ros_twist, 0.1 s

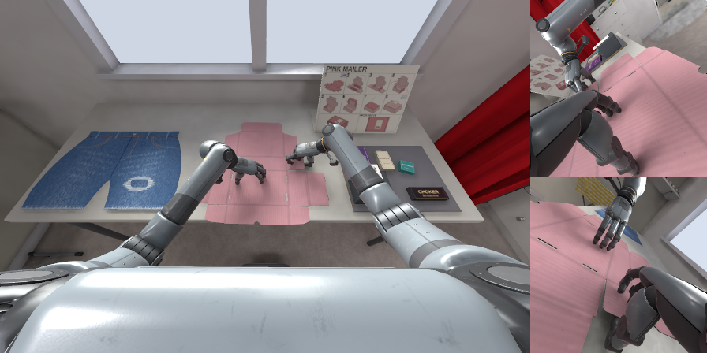R 593 -150 6, 3 12 -99, 22 97 13, 29, tips 17 15 108, 27 77 109, 6 44 75, -13 40 67. L 496 66 17, 1 -2 -100, -15 99 -2, 88, tips 17 6 123, 28 -95 125, 6 -102 124, -17 -99 121. Base. Camera 115 0 667, 53 0 -85, 0 -100 0

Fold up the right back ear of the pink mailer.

right_twist: {linear: {x: 0.004, y: 0.067, z: 0.069}, angular: {x: 0.08, y: 0.00, z: -0.01}}
right_gripper: {position: 0.029}
right_thumb: {thumb_x: 0.000, thumb_y: 0.000, thumb_z: 0.000}
right_index: {index_x: 0.000, index_y: 0.000, index_z: 0.000}
right_middle: {middle_x: 0.000, middle_y: 0.000, middle_z: 0.000}
right_ring: {ring_x: 0.000, ring_y: 0.000, ring_z: 0.000}
left_twist: {linear: {x: 0.000, y: 0.000, z: 0.000}, angular: {x: 0.00, y: 0.00, z: 0.00}}
left_gripper: {position: 0.073}
left_thumb: {thumb_x: 0.000, thumb_y: 0.021, thumb_z: -0.001}
left_index: {index_x: 0.000, index_y: -0.020, index_z: -0.002}
left_middle: {middle_x: 0.000, middle_y: -0.009, middle_z: 0.000}
left_ring: {ring_x: 0.000, ring_y: 0.000, ring_z: 0.000}
cmd_vel: {linear: {x: 0.000, y: 0.000}, angular: {z: 0.00}}
